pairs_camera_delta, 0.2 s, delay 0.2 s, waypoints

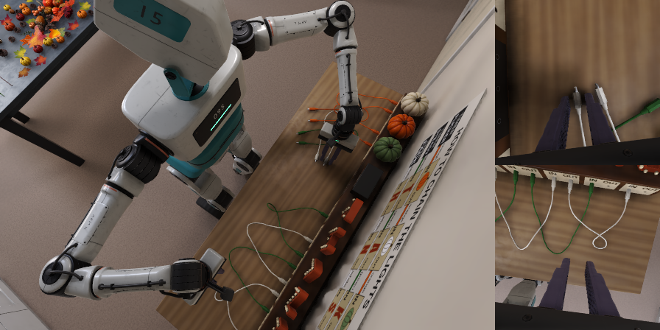R -92 322 845, 14 35 93, -57 79 -21, 26. L 316 -23 1152, -5 53 85, -86 -45 23, 26. Base. Camera 1123, -9 -32 -94

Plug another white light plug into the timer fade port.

R: position x=-1 y=+0 z=+0 | L: position x=+0 y=+0 z=+2 rotation rx=+0.0 ry=+0.1 rz=-0.1 | base forward=+0 left=+0 turn_left=+0.0
